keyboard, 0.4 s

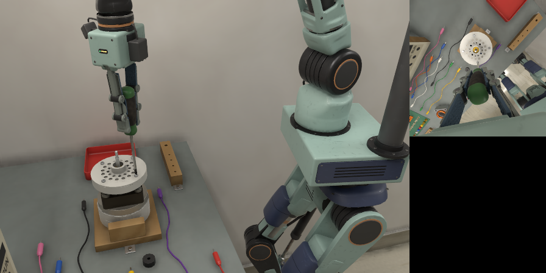R -156 346 661, 1 100 -1, 37 1 93, 26. Base. Camera 642, 0 51 86, 100 0 0

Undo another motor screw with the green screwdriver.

> d1 w1 e47 l1 x26
